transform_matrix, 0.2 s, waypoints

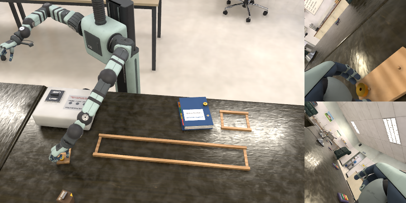R 537 -327 189, 61 11 -78, 77 15 62, 45, tips 13 0 105, 13 78 106, 5 37 62, -8 34 55. L 677 377 28, 0 0 -100, -87 50 0, 41, tips 13 -12 105, 20 -66 105, 5 -66 105, -8 -34 55. Base. Camera 949 1213 1170, -53 -47 -71, -67 74 0
right matrix: -0.182 0.767 0.615 0.537 0.983 0.146 0.109 -0.327 -0.006 0.625 -0.781 0.189; gripper: 0.045; thumb: 0.013 0.000 0.105; index: 0.013 0.078 0.106; middle: 0.005 0.037 0.062; ring: -0.008 0.034 0.055
left matrix: -0.497 -0.868 0.003 0.677 -0.868 0.497 -0.002 0.377 0.000 -0.003 -1.000 0.028; gripper: 0.041; thumb: 0.013 -0.012 0.105; index: 0.020 -0.066 0.105; middle: 0.005 -0.066 0.105; ring: -0.008 -0.034 0.055
base: 0.000 0.000 0.000

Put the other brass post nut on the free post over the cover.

right matrix: -0.182 0.767 0.615 0.537 0.983 0.146 0.109 -0.327 -0.006 0.624 -0.781 0.189; index: 0.012 0.078 0.106
left matrix: -0.497 -0.868 0.003 0.677 -0.868 0.497 -0.002 0.377 0.000 -0.004 -1.000 0.028; gripper: 0.040; thumb: 0.013 -0.014 0.105; index: 0.020 -0.064 0.105; middle: 0.005 -0.065 0.105
